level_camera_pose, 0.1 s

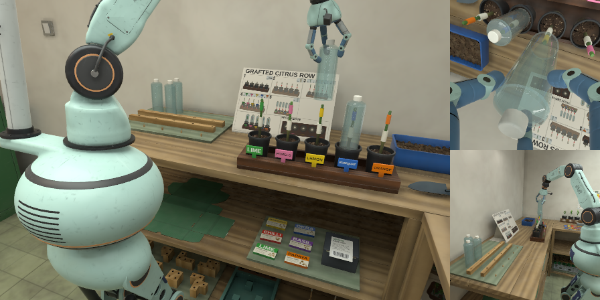R 311 92 972, 31 94 11, -75 17 64, 54, tips 0 -33 146, 31 18 146, -31 18 146. Base. Camera 474, 1 39 92, 100 -2 0
R578523493531594511425517564054t500500500i500500500m500500500 B500500500

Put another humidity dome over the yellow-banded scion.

R578531493532594511425518564039t500508498i489494497m511494497
